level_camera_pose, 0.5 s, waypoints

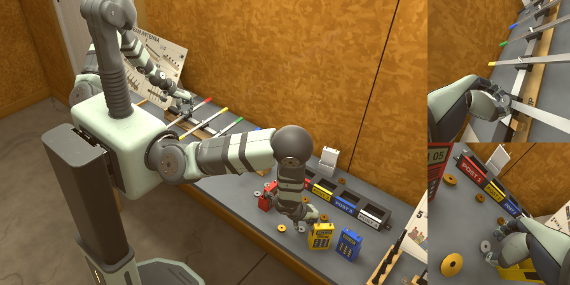R 272 997 756, 1 100 0, 89 -1 46, 33, tips 13 17 104, 20 62 105, 5 62 105, -8 34 55. L -137 950 1327, 4 100 -5, -96 2 -29, 20, tips 13 -23 105, 20 -56 106, 6 -55 105, -8 -34 55. Base. Camera 1031, -1 65 76, 100 2 0
R568749439501600500589499546033t500500500i500500500m500500500r500500500 L466738582504600495404502471020t500500500i500500500m500500500r500500500 B500500500

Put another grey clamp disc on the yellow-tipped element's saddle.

R568755439501600500589499546026t500504500i500496500m500496500 L465734582503600495404502471032t500507500i500494499m500493500
